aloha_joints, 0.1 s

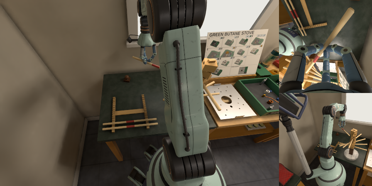R joints 44 22 80 6 84 42, 341 -324 264, -17 15 -97, 3 -99 -15, 5, tips 0 -15 145, 6 6 142, -5 6 143. Torso joints 220. Base. Head -52 51. Camera 22 150 682, 39 -49 -78, -79 -62 0
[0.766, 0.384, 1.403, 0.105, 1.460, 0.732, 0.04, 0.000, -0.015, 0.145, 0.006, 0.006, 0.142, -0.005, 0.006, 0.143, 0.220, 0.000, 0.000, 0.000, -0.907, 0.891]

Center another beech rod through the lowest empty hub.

[0.865, 0.441, 1.259, 0.148, 1.585, 0.792, 0.00, 0.000, 0.000, 0.138, -0.006, -0.003, 0.133, 0.007, -0.004, 0.133, 0.220, 0.000, 0.000, 0.000, -0.906, 0.891]
